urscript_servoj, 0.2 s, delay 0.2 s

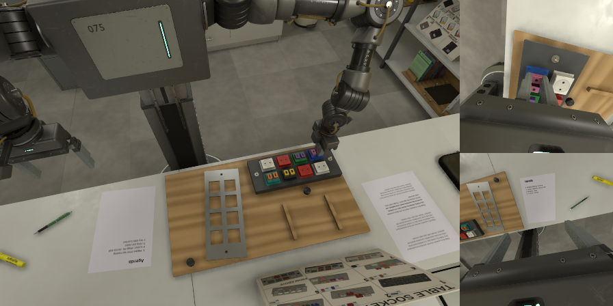R joints 123 33 -102 140 -72 22 -162, 367 -202 428, 0 0 -100, 0 -100 0, 110. L joints 66 83 -120 108 -37 -18 18, 253 542 74, 1 0 -100, 100 0 1, 19. Torso joints 849. Base. Camera 745 130 935, -54 7 -84, 20 98 -4
servoj([2.1490, 0.5698, -1.7811, 2.4453, -1.2623, 0.3923, -2.8274]) # right
rq_move(0) # right
servoj([1.1521, 1.4474, -2.1012, 1.8907, -0.6544, -0.3094, 0.3076]) # left
rq_move(212) # left
set_torso([0.849])
set_base([0.000, 0.000, 0.0000])

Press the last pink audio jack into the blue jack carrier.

servoj([2.1477, 0.5692, -1.7818, 2.4435, -1.2625, 0.3915, -2.8289]) # right
servoj([1.1390, 1.4255, -2.1051, 1.8688, -0.6461, -0.3048, 0.3126]) # left
rq_move(179) # left
set_base([0.000, 0.000, 0.0007])
